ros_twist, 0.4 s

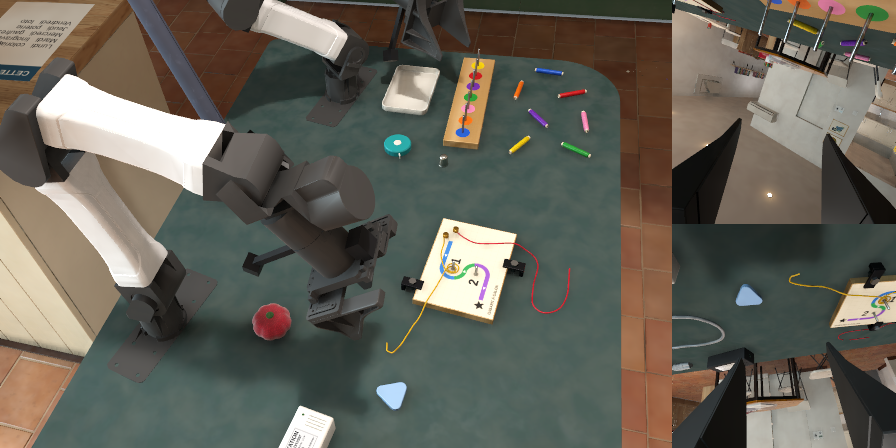R 368 -233 912, 54 16 -82, -28 96 0, 75. L 275 337 913, 91 -36 -20, 34 93 -15, 75. Camera 617 -631 1598, -37 56 -74, 88 46 -10

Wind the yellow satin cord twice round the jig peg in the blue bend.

finished: true
